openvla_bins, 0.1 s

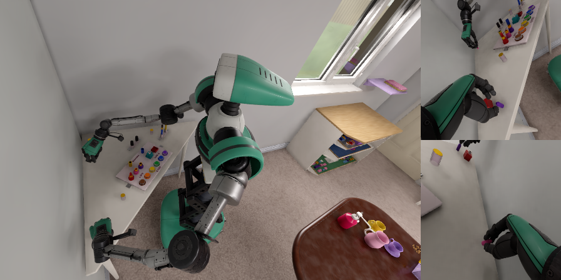R -651 108 1062, -43 63 65, -25 61 -75, 5, tips 15 35 125, 24 53 126, 7 55 126, -10 40 64, -21 39 58. L -449 408 839, -26 63 73, 46 75 -48, 24, tips 15 -27 125, 24 -67 126, 6 -66 125, -10 -40 66, -21 -39 60. Base. Camera 1019, 23 -68 -70

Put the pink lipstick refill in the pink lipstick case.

145 129 126 131 119 117 0 128 128 128 128 128 128 128 128 128 128 128 128 128 128 128 128 128 128 128 128 128 63 128 128 128 128 128 128 128 128 128 128 128 128 128 128 128 128 128 128
